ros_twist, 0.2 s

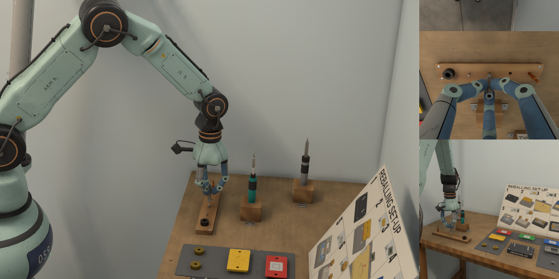R 435 219 873, 1 0 -100, 47 88 0, 6, tips 0 -10 146, 10 5 146, -10 6 146. Base. Camera 653 -1252 1696, -14 90 -41, 99 16 2

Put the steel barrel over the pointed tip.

twist: {linear: {x: 0.016, y: 0.003, z: 0.167}, angular: {x: -0.02, y: 0.00, z: 0.00}}
gripper: {position: 0.000}
thumb: {thumb_x: 0.000, thumb_y: 0.000, thumb_z: 0.000}
index: {index_x: 0.000, index_y: 0.000, index_z: 0.000}
middle: {middle_x: 0.000, middle_y: 0.000, middle_z: 0.000}
cmd_vel: {linear: {x: 0.000, y: 0.000}, angular: {z: 0.00}}
